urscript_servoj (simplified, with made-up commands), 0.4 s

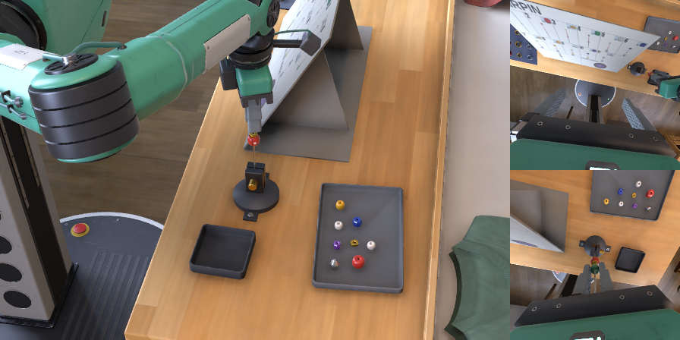R joints 122 42 -115 124 -72 75 55, 456 -163 1025, 0 0 -100, 34 -94 0, 16. L joints 120 31 -81 112 -57 102 -94, 420 80 1219, 0 0 -100, 0 -100 0, 110. Torso joints 605. Camera 652 -1160 1901, -14 70 -70, 99 16 -3
right: servoj([2.1345, 0.7316, -2.0130, 2.1669, -1.2553, 1.3085, 0.9603])
right: rq_move(218)
left: servoj([2.0887, 0.5413, -1.4137, 1.9506, -0.9928, 1.7752, -1.6350])
left: rq_move(0)
set_torso([0.605])

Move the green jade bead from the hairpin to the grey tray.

right: servoj([2.2221, 0.7379, -1.9525, 2.1244, -1.1327, 1.4000, 0.9165])
right: rq_move(230)
